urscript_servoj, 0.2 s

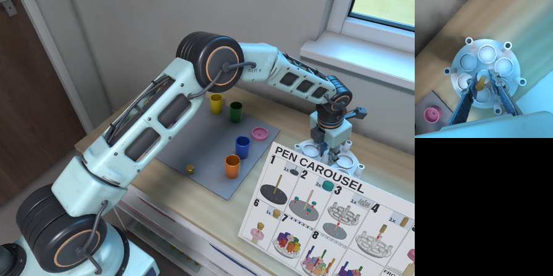R joints 11 59 -22 70 25 40 -9, 664 -286 87, 23 -14 -96, -49 -87 1, 29. Torso joints 340. Base. Camera -7 -331 822, 53 40 -74, 57 -82 -4
servoj([0.1997, 1.0336, -0.3755, 1.2166, 0.4281, 0.6946, -0.1485])
rq_move(201)
set_torso([0.340])
set_base([0.000, 0.000, 0.0000])

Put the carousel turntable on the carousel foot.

servoj([0.2059, 1.0369, -0.3693, 1.2111, 0.4318, 0.7004, -0.1519])
rq_move(173)
set_base([0.000, 0.000, 0.0001])
